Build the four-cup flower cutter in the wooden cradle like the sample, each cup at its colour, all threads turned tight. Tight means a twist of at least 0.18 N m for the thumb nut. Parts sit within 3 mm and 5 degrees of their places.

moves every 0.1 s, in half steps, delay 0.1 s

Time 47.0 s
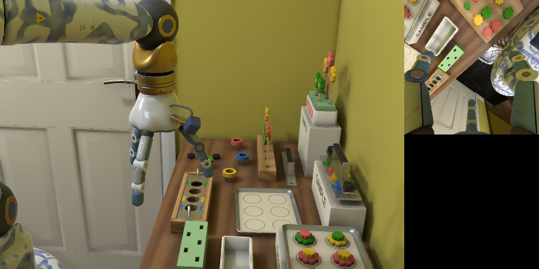C522 R482585414501600500401501484142t500418647i571541647m429541647e416519366

hold
B501501498
B504503493
B508506486
B512509479
B516511472
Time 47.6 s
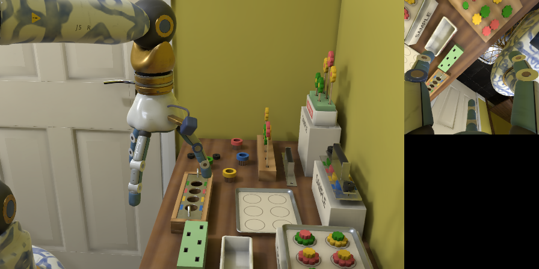C522 R481585414500600500401500487142t500418647i571541647m429541647e414519367

B520514466
B524516459
B527519453
B531521447
B534523442
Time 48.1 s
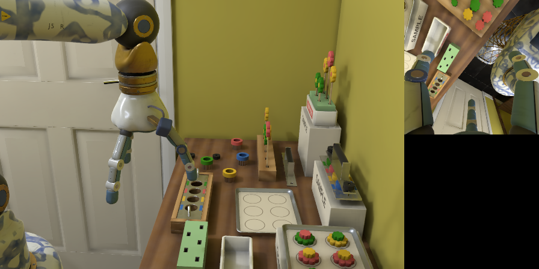C522 R474585414500600500400500502142t500418647i571541647m429541647e402519377

B537525437
B540527431
B542527428
B545529423
B547530421
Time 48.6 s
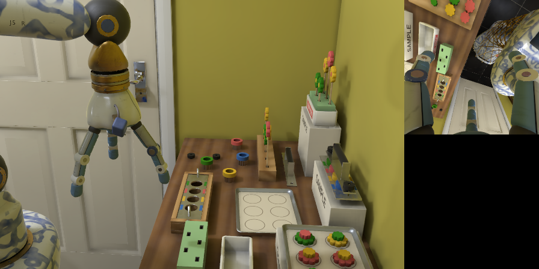C522 R463585417501600500404501527142t500418647i571541647m429541647e384519398

B549532418
B550532417
B550532416
B551532414
B550532414
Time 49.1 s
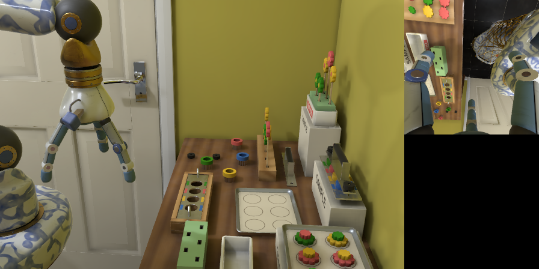C522 R450585425501600500416501555142t500418647i571541647m429541647e370519430

B550532415
B550532416
B550532417
B548531418
B545529423
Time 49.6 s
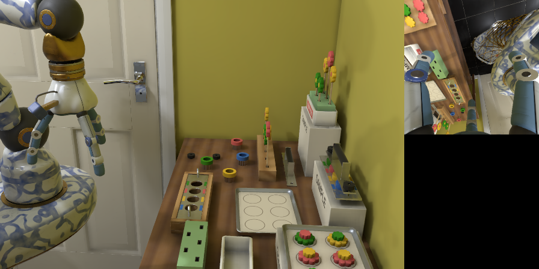C522 R440585437500600500438501578142t500418647i571541647m429541647e366519467

B544529425
B541527430
B539526434
B536524438
B533522444
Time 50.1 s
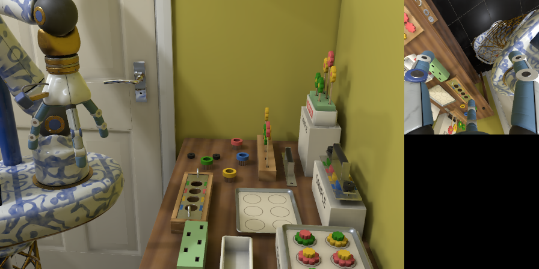C522 R435585447500600500461500592142t500418647i571541647m429541647e372519497

B530520449
B526518456
B522516461
B518513467
B514510475
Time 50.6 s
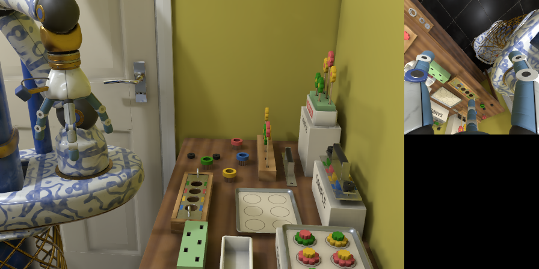C522 R434585455500600499476501597142t500418647i571541647m429541647e380519517

B511508482
B507505489
B503502495
hold
hold
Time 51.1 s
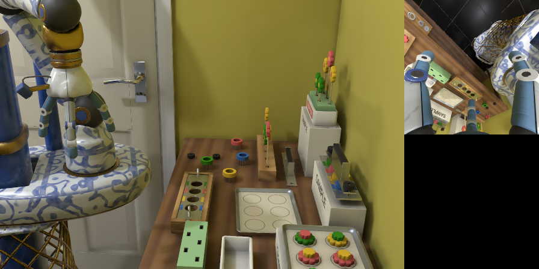C522 R434585458500600499482501598142t500418647i571541647m429541647e384519523

hold
R519506510t500503500i498499500m502499500
R538512522t500508500i493496500m507496500
R559518534500498500500t500512500i490494500m510494500
R571520544500496500500t500511500i491495500m509495500
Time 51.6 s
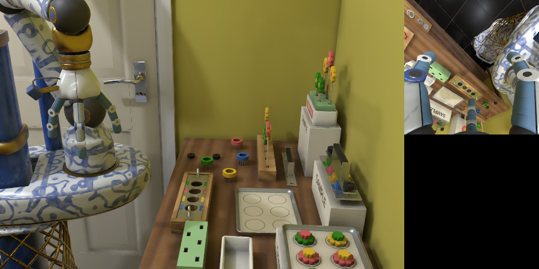C522 R439586461500600499482501598137t500424647i566538647m434538647e385518523

R580524548500494500500t500508500i491495500m509495500
R583526549500494500500t500506500i491495500m509495500
R583526549502494500500t500505500i491495500m509495500
R585526549502492498500t500505500i491495500m509495500
R583524549502492498500t500506500i491495500m509495500
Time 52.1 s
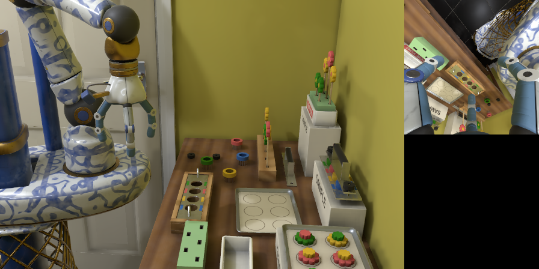C522 R461593474499600500476500597107t500436647i552530647m448530647e395514521

R581526554500492498500t500507500i491495500m509495500
R578526557500490498500t500508500i490494500m510494500
R575528561502490498500t500508500i490494500m510494500
R568528567502490498500t500508500i490494500m510494500
R561528573502490498500t500508500i490494500m510494500
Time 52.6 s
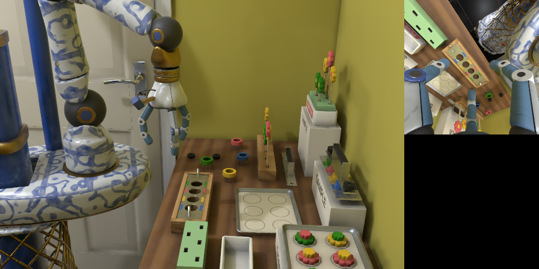C522 R482601488499600499468500595079t500447647i539522647m461522647e411511522

R554528578502490498500t500509500i495497500m505497500
R547530582500492500500t500512500i495497500m505497500
R538530588500490500500t500512499
R530530592502490498500t500511498i484491495m516491495
R523528593502492498500t500502500i499500500m501500500
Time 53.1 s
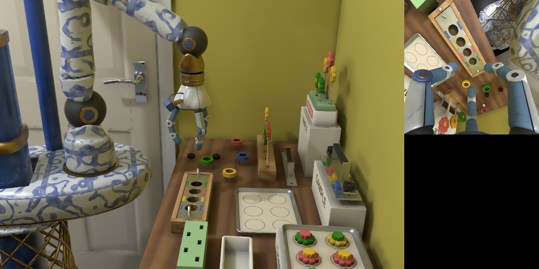C522 R495609511499600499459501591055t500463647i530517647m470517647e423510526

R516528593502492500500t500501500i502501500m498501500
R514530593502492500500
R512532594502492500500
R512534592502492500500
R513538587502494498500
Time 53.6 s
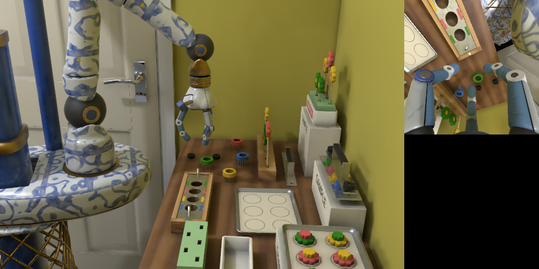C522 R499617536499600499453500588052t500465646i529517646m471517646e430511532

R510542576502496498500
R507544558502496500500
R505540534
R503534514
R500518502
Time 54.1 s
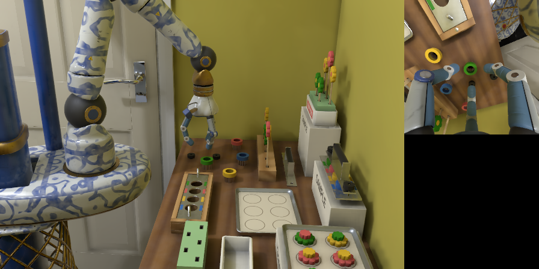C522 R502628551500600499450500587052t500465646i529517646m470517646e440513541

R500506500
hold
hold
R508508508
R516520517
R516532519
